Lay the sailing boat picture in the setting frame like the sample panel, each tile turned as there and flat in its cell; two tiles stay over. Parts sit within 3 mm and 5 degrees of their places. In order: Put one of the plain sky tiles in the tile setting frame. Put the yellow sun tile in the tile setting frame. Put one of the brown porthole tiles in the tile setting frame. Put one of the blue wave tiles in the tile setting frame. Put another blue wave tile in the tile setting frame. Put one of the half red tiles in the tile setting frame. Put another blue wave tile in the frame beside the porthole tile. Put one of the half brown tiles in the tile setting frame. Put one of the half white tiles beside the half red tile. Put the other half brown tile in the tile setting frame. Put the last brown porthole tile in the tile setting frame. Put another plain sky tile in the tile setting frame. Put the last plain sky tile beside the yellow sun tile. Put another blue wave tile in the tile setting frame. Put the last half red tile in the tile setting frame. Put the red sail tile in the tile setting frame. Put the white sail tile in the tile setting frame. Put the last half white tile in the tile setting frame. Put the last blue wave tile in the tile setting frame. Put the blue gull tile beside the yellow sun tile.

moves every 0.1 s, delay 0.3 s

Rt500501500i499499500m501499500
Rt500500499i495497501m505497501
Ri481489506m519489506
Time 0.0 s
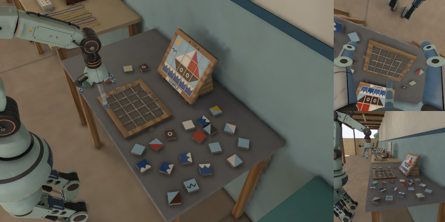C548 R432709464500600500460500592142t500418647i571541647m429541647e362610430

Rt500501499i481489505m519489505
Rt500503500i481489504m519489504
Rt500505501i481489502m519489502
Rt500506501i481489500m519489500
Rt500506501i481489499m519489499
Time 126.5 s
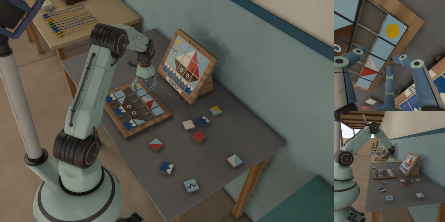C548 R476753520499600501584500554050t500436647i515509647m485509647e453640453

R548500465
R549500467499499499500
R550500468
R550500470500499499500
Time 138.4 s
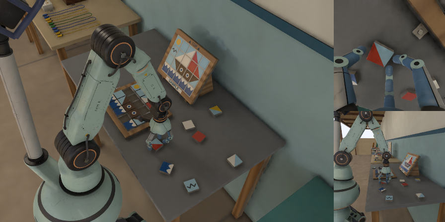C548 R495763443500600499573500568050t500436646i515509647m485509647e463623422

hold
Rt500511500i496498500m503498500
hold
hold
Rt500504500
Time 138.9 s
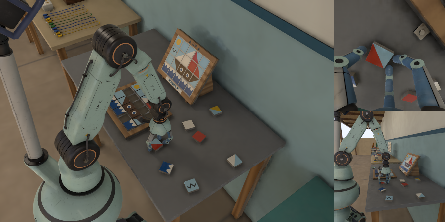C548 R495764443500600499573500568050t500437646i515509647m485509647e463624423

Rt500505500m502499499
Rt500507500i499498499m504498499
Rt500508501i498497499
Rt500509500i498496498m505496498
Ri497495498m504495498
Rm504494497
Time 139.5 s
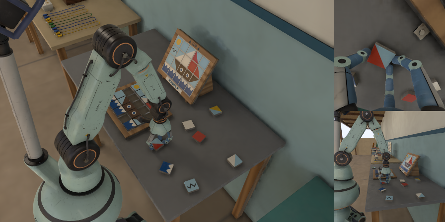C548 R495764443500600499573500568039t500447647i512508647m488508647e463624423

hold
hold
R500490500
R500481501
R499479502500502500500
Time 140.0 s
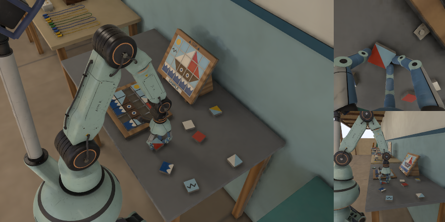C548 R495764443500600499573500568037t500448647i512508647m489508647e463624423

R498479504500507501500
R496482510500517501500
R494487516500526500500
R492493521500533500500
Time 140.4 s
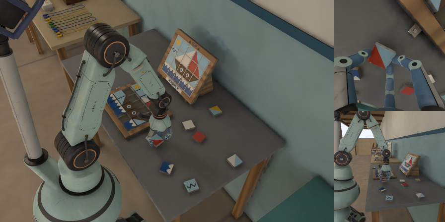C548 R495757444500600499575500566037t500448647i512508647m489508647e459620419

R492497523500537500500
R491499523500539500500
R491500524501540500500
R491500525501540500500
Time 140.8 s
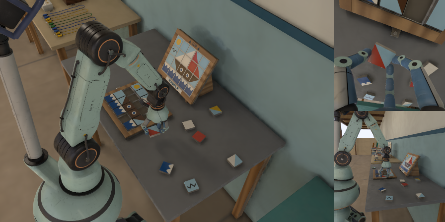C548 R492752451500600499596500529037t500448647i512508647m489508647e454618418

R491500524500540500500
R491501523500540500500
R491501523501539500500
R492502521501535500500
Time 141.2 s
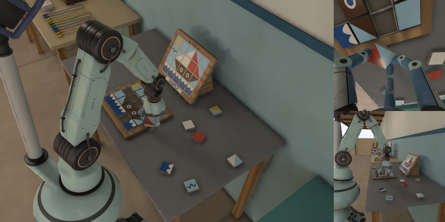C548 R488751462500600499595499470037t500448647i512508647m489508647e454620422

R493503518501530500500
R496504511500520501500
R498503505500510501500
R499502502501503500500
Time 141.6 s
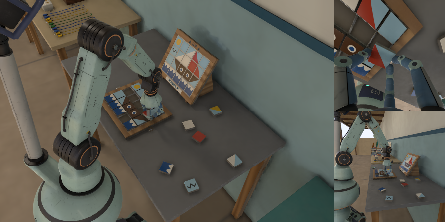C548 R484752472500600499564499423037t500448647i512508647m489508647e453622427

hold
hold
R500500499500500500500
hold
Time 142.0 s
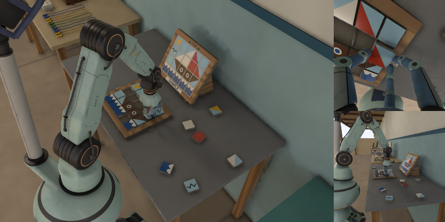C548 R483754474499600499553500415037t500448647i512508647m489508647e454623430

hold
R499503500
R498507500499500500500
R499511500
R499513500
R499511500
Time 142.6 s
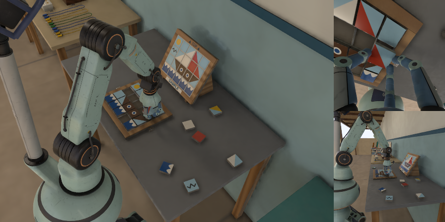C548 R483754474499600499553500415037t500448647i512508647m489508647e454623430

R500507500
R500503500
hold
hold
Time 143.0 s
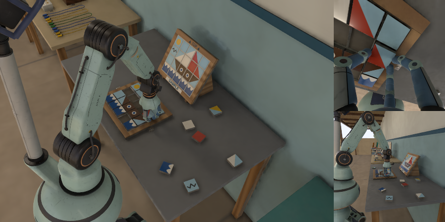C548 R483759474499600498553499415037t500448647i512508647m489508647e456626433

Rt500483499i503502500m494503500
Rt500477497i504502500m492505500
Rt500473494i506504500m492505499
Rt500493499i502501500m497502500
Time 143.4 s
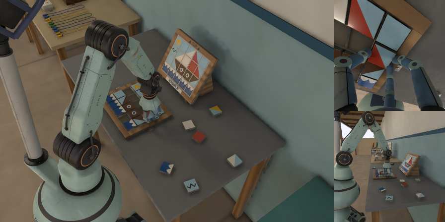C548 R483760474499600499553499415038t500448647i513508647m489508647e456626434

Rt500507502i499500500m501498500
Rt500512503i498499500m503497501
Rt500509502
hold
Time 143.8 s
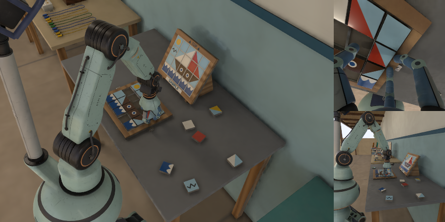C548 R483760474499600499553499415062t500425644i517510647m482512646e456626434

hold
R501488499t500501500
R502478498
R504482498
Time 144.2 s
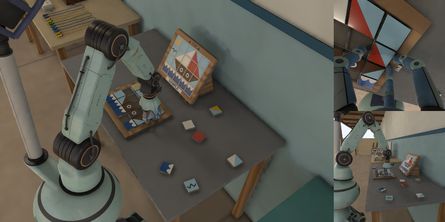C548 R483760474499600499553499415050t500436647i515509647m485509647e456626434

R508491497
R519495492500497500500
R531497486500495500500
R540498481500495500500
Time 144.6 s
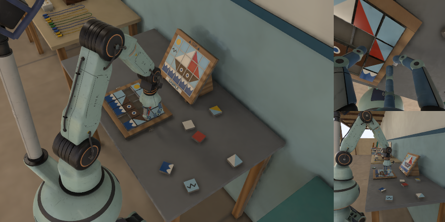C548 R484753473500600499553499415050t500437647i515509647m485509647e454623429

R546499479500494500500
R547500478500493500500
R547501478500493499500
R547501478499493499500
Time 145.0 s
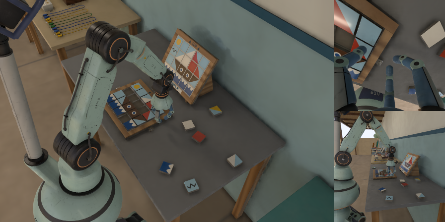C548 R499752466499600499559500419050t500437647i515509647m485509647e458623427

R548500478499494499500
R548502478500494499500
R546504478500493499500
R541507480500494500500
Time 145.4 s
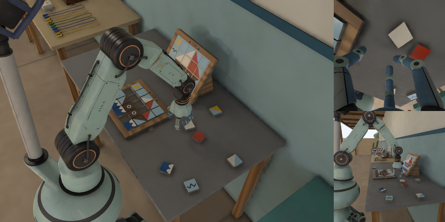C548 R520752456499600499567500426050t500437647i515509647m485509647e468627425

R534510484500495500500
R523511490
R511510495500499499500
hold
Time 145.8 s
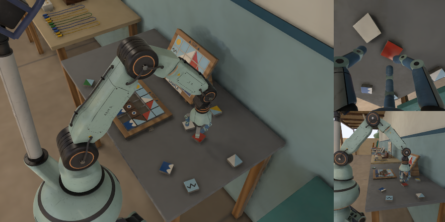C548 R539754447498600500574501432050t500437647i515509647m485509647e479633422

R500502500
R500500500
R500500500
hold
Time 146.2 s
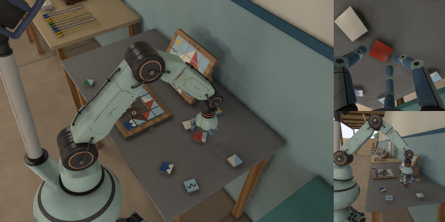C548 R544757445499600500575501434050t500437647i515509647m485509647e484637422

R500504500
R500507500500501499500
R499510500
R499512500
R500511500
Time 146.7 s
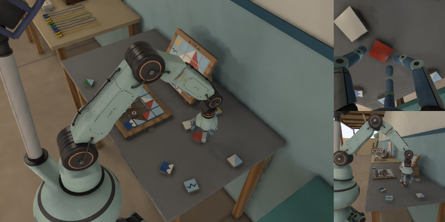C548 R544758445499600500575500434050t500437647i515509647m485509647e485638422

R500507500
R500503500
R500501500
hold
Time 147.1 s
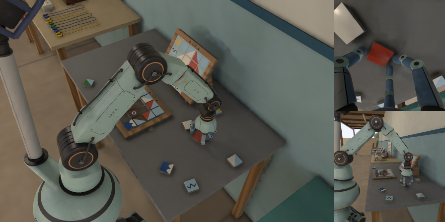C548 R544763445500600500574500433050t500437647i515509647m485509647e486640423

hold
Rt500511500i497498500m503498500
hold
hold
Rt500504500
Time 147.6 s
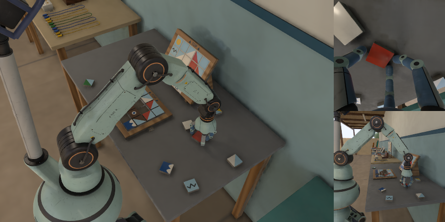C548 R544764445500600500574500433049t500437647i515509647m485509647e487640423

Rt500505499i498499499m501498499
Rt500507500i497498499m502498499
Rt500507499i497497498m503497498
Rt500508500i497495498m503496498
Ri497494498m504494498
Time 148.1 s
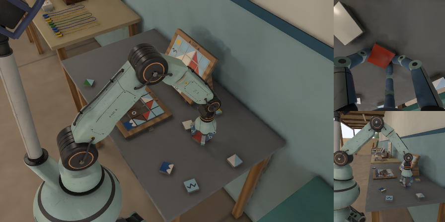C548 R544764445500600500574500433040t500446647i513508647m487508647e487640423

Ri497493498
Rt500507500i496492498m504493497
hold
R500498500
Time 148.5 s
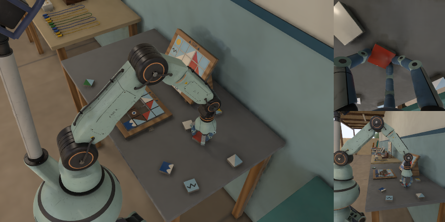C548 R544764445500600500574500433038t500448647i512507647m488508647e487640423

R500490500
R500482500
R497478502
R490479506499501499500
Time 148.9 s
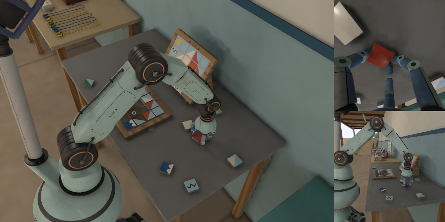C548 R544763445500600500574500433037t500446647i512506647m488506647e487640423

R477482514499503499500
R464486522498504499500
R454491528497505498500
R449496530497506498500
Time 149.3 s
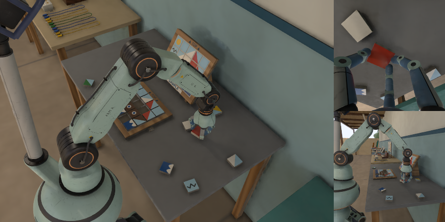C548 R541754447501600499573498432037t500446647i512506647m489506647e481635422

R447499532498506498500
R448499532498506498500
R446500532497506499500
R446500532497506499500
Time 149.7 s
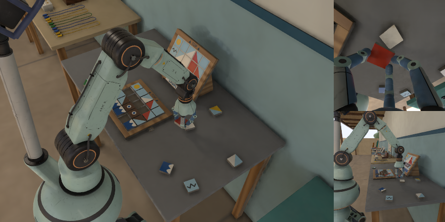C548 R520751459505600495567493426037t500446647i512506647m489506646e469628425

R446501532497506499500
R448501531498506499500
R453503528498505499500
R461504524498505500500
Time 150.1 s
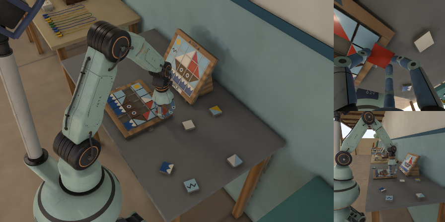C548 R497751473508599489560487421037t500446647i512506647m489506646e458625431

R475504515
R488503507500502500500
R496502502500501500500
hold
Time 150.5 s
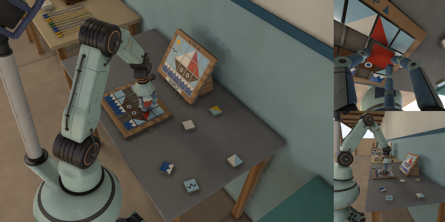C548 R477752485509599485554483417037t500446647i512506647m489506646e451627438

R500500500
hold
hold
R500503499
R500507499
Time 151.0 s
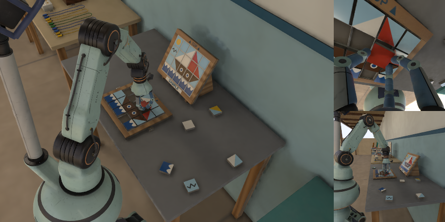C548 R475753486509598485553483417037t500446647i512506647m489506646e450628440

R500510499
R500510500
R500508500
R500506500
hold
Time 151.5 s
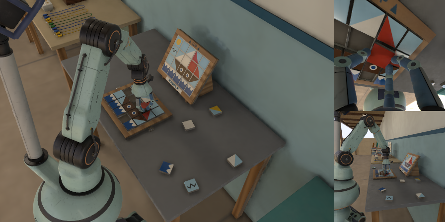C548 R475756485509598485553483417037t500446647i512506647m489506646e450629441

hold
hold
Rt500485499i503502500m495503500
Rt500482498i504502500m492505500
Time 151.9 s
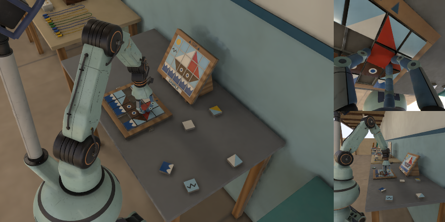C548 R475758485509598485553483417037t500446647i512506647m489506646e451630443

Rt500479496i506503500m492505499
Rt500495499i503502500m496502500
Rt500505502i500501500m501500501
R500501500t500509503m503499501
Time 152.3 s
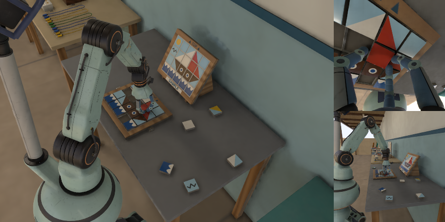C548 R476758485509598485553483417048t500435646i513507647m486508646e451630443

Rt500507501
Rm502499500
Ri499500499
hold
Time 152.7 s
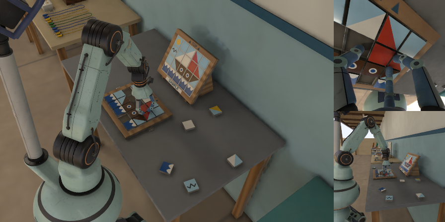C548 R475758485509599485553483417054t500433647i516509647m483510647e451630443

Ri499500499
hold
R500498500i501500500
R501487499
R502478498
R504482497
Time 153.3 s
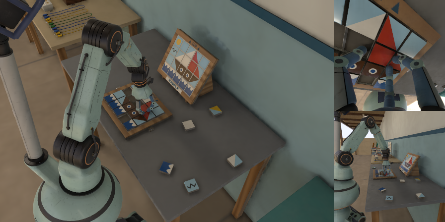C548 R475758485509598485553483417049t500437646i514508646m485509647e451630443

R508491497501501500500
R520496492502503501500
R534497485502504502500
R545498480503505502500
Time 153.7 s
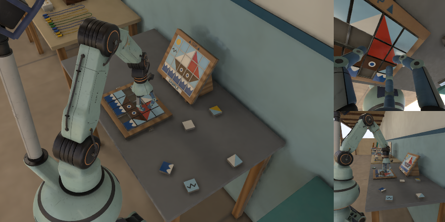C548 R477751484509599486553483417050t500437646i515508646m485509647e450627439

R550499477504506501500
R551500475504506501500
R551500476504506501500
R552502476504506501500
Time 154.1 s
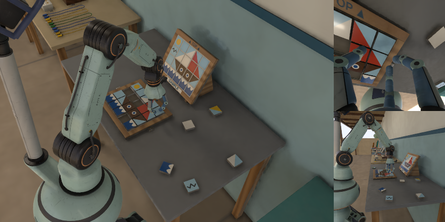C548 R493750478505599490548489413050t500437646i515508646m485509647e455626434

R551505476503506501500
R544509479503506500500
R538511482503505500500
R525512488502503500500
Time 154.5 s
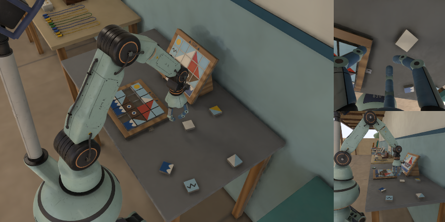C548 R515751467501600496539496408050t500437646i515508646m485509647e465628429

R512512494
hold
R500502500
hold
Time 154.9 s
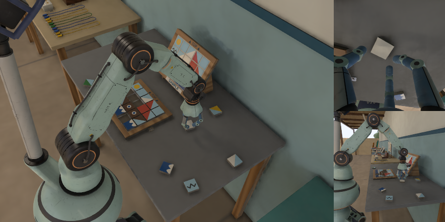C548 R529756460500600499534499406050t500437646i515508646m485509647e475633428

R500500500
R500500500
R500504501
R500508502501501500500
R501512502
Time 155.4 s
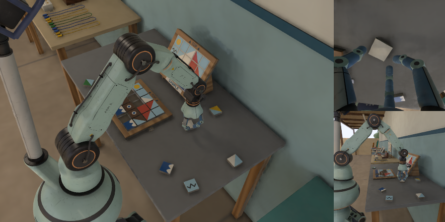C548 R530757460500600499534499406050t500437646i515508646m485509647e476634428

R500514501
R500511500
R500508500
hold
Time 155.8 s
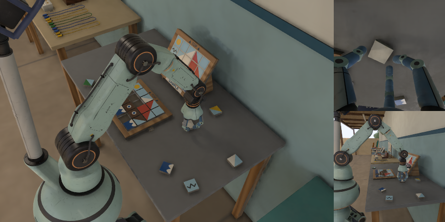C548 R530760461500600500533500406050t500437646i515508646m485509647e478636429

hold
R500500500
hold
Rt500511500i497498500m504498500
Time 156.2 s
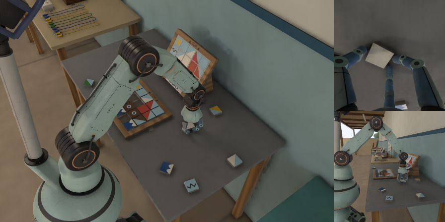C548 R530764461500600500533500406050t500437646i515508646m485509647e480638430

hold
Rm503498500
Rt500504500
Rt500506500i497499500m501499499
Rt500507501i496498500m502498499
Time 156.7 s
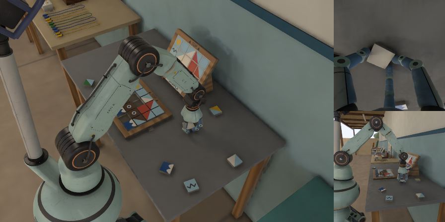C548 R530764461500600500533500406040t500445646i513507647m487508647e480638430

Rt500508501i495498500m503497499
Rt500508501i496496499m503496499
Rt500508500i497495498m504495498
Rt500507499i498494496m504494497
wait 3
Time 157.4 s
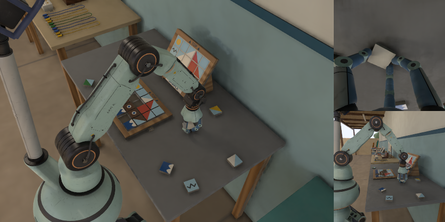C548 R530764461500600500533500406037t500448648i511508648m488508647e479638430

R500490500
R499481500
R497478502
R492478505499499500500
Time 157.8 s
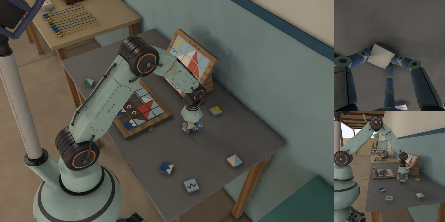C548 R530764461500600500533500406037t500447647i511507646m489507647e480638430

R480482512498498500500
R468486519497496499500
R459491525497495499500
R453496528497495499500
